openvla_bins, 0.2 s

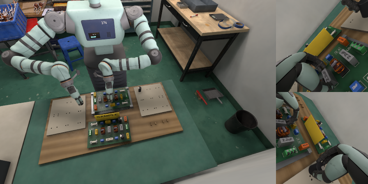R -347 54 753, -6 60 80, 56 68 -47, 17, tips 13 23 104, 20 53 105, 5 54 105. L -181 31 829, -3 60 80, -24 -78 58, 37, tips 12 -14 105, 20 -63 105, 6 -63 106. Base. Camera 757, 5 -60 -80

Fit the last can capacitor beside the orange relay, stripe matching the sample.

136 121 133 130 94 81 8 128 128 128 128 128 128 128 128 128 132 118 118 128 128 128 139 128 130 128 128 126 128 127 126 128 128 128 128
